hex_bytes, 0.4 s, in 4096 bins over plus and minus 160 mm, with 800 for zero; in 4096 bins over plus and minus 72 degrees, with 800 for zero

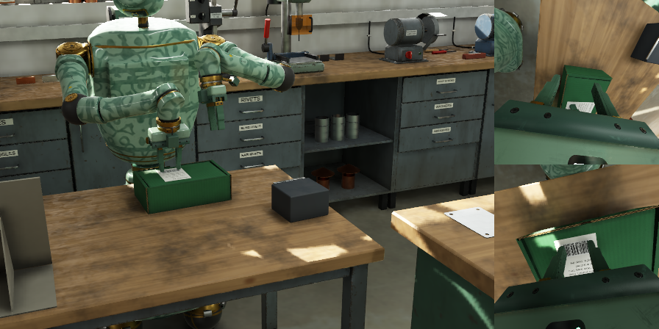R -236 554 1645, -5 99 13, 92 -1 40, 40. L -99 463 1754, 11 97 -23, 38 -26 -89, 60. Base. Camera 644, 0 32 95, 100 2 0

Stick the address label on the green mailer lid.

85F48055F8088028006AC800800800800800800757800800800
